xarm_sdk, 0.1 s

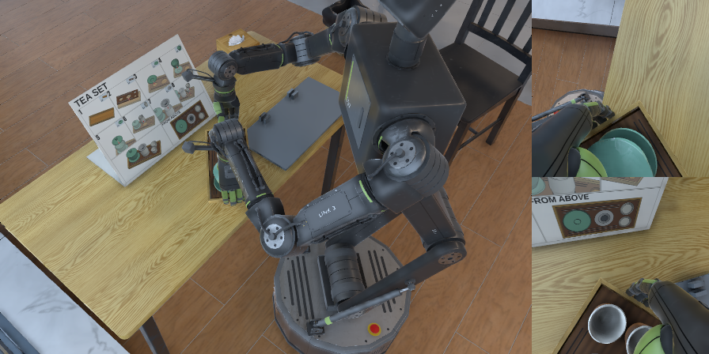R 410 -259 120, 4 63 -77, -5 -77 -64, 96, tips 15 -25 116, 21 118 116, 4 119 117, -13 119 114, -28 115 94. L 408 -86 113, 6 -63 -78, 7 -77 63, 96, tips 15 24 116, 21 -118 116, 4 -119 117, -13 -119 114, -28 -116 93. Base. Camera 383 747 1158, -7 -62 -78, -100 10 1
right.set_servo_cartesian([410.3, -259.0, 120.4, -140.5, 0.0, -3.8])
right.set_gripper_position(850)
right.move_thumb(15.2, -24.7, 115.5)
right.move_index(20.9, 118.0, 116.5)
right.move_middle(3.8, 119.3, 117.4)
right.move_ring(-12.5, 119.2, 113.9)
right.move_little(-27.9, 114.9, 94.3)
left.set_servo_cartesian([407.9, -86.3, 112.8, 141.0, 0.0, 5.4])
left.set_gripper_position(850)
left.move_thumb(15.2, 24.3, 115.7)
left.move_index(21.2, -118.1, 116.3)
left.move_middle(3.9, -119.3, 117.3)
left.move_ring(-12.5, -119.4, 114.0)
left.move_little(-28.2, -116.0, 93.3)
base.move(0.0, 0.0, 0.0)

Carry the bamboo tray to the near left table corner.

right.set_servo_cartesian([409.5, -245.3, 120.5, -137.7, 0.2, -3.8])
right.move_thumb(15.2, -24.9, 115.4)
right.move_index(20.2, 110.2, 119.7)
right.move_middle(3.1, 95.5, 122.3)
right.move_ring(-11.6, 111.1, 117.6)
right.move_little(-28.3, 115.6, 92.8)
left.set_servo_cartesian([405.9, -100.7, 117.5, 138.1, 0.1, 5.6])
left.move_thumb(15.3, 24.4, 115.7)
left.move_index(21.0, -110.7, 119.4)
left.move_middle(3.2, -95.7, 121.4)
left.move_ring(-12.7, -109.6, 117.9)
left.move_little(-27.9, -116.1, 93.4)
base.move(0.0, 2.4, 0.2)
